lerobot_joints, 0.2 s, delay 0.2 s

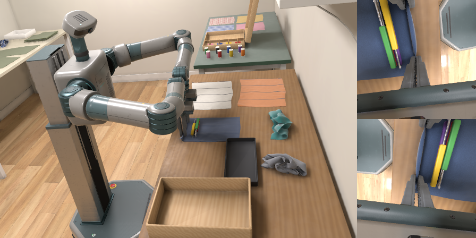R joints 89 27 -95 121 86 -85 7, 482 -66 19, 0 0 -100, 100 -5 0, 7. L joints 94 26 -102 119 88 -79 -1, 489 64 18, 0 -1 -100, -100 6 0, 3. Torso joints 605. Base. Camera 711 -1421 895, -15 85 -50, 99 10 -13
{"right_j1.pos": 88.8, "right_j2.pos": 26.7, "right_j3.pos": -95.3, "right_j4.pos": 120.5, "right_j5.pos": 85.7, "right_j6.pos": -85.4, "right_j7.pos": 7.2, "right_grip.pos": 6, "left_j1.pos": 93.8, "left_j2.pos": 25.9, "left_j3.pos": -101.5, "left_j4.pos": 119.2, "left_j5.pos": 87.9, "left_j6.pos": -79.3, "left_j7.pos": -0.5, "left_grip.pos": 2, "t1.pos": 604.8, "forward.pos": 0.0, "left.pos": 0.0, "turn_left.pos": 0.0}

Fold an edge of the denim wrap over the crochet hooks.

{"right_j1.pos": 89.4, "right_j2.pos": 27.0, "right_j3.pos": -93.5, "right_j4.pos": 116.0, "right_j5.pos": 92.0, "right_j6.pos": -86.5, "right_j7.pos": 2.0, "right_grip.pos": 4, "left_j1.pos": 94.9, "left_j2.pos": 25.4, "left_j3.pos": -100.6, "left_j4.pos": 114.3, "left_j5.pos": 94.8, "left_j6.pos": -80.6, "left_j7.pos": -5.9, "left_grip.pos": 0, "t1.pos": 607.2, "forward.pos": -0.2, "left.pos": -0.1, "turn_left.pos": 0.0}
